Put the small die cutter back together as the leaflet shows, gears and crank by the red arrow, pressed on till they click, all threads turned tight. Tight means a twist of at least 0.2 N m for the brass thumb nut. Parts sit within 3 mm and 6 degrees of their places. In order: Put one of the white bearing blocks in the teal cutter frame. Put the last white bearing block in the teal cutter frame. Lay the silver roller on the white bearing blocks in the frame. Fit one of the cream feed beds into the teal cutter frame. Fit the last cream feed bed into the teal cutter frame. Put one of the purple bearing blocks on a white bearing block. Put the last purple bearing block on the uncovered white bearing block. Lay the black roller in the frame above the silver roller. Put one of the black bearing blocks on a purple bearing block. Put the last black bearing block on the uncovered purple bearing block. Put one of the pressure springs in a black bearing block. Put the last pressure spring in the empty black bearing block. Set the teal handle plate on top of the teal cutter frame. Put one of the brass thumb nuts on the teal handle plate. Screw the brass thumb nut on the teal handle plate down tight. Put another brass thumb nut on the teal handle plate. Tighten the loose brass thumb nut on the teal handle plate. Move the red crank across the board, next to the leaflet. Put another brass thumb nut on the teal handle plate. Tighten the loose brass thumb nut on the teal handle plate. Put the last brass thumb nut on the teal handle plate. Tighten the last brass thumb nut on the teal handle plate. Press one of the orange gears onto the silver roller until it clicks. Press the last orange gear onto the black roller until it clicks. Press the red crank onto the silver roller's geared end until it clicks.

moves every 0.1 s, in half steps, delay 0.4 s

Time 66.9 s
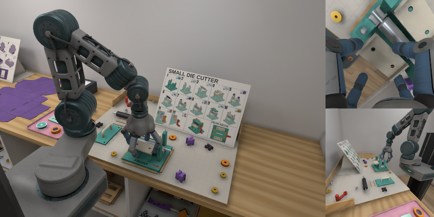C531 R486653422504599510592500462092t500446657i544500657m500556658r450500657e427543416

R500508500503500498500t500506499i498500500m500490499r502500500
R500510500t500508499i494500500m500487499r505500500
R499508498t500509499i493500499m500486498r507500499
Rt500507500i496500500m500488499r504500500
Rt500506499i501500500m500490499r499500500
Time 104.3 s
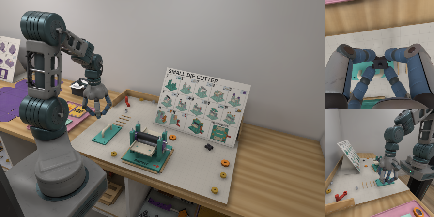C531 R428654483500600500596500527030t500476656i526500657m500525657r474500657e411546427

R595474423497498500500
R600492416497496500500
R600500416
R600504416499498498500
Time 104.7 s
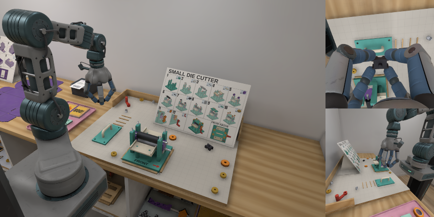C531 R436632475501600501595499530030t500476656i526500657m500525657r474500657e408543413

R598514417499498498500
R592528422499496498500
R570544440
R545552460
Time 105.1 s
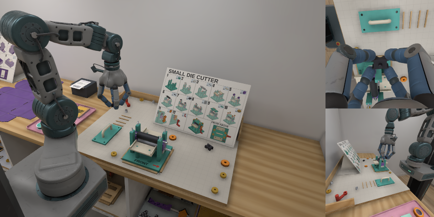C531 R456628459500600500595499532030t500476656i526500657m500525657r474500657e408544408

R520546480
R505534494
R502516499499500498500
R500506500t500504499m499492497
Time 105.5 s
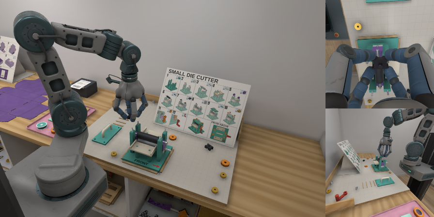C531 R474634444501600501594499534030t500476656i526500657m500525657r474500657e414544411

hold
hold
hold
R500504500
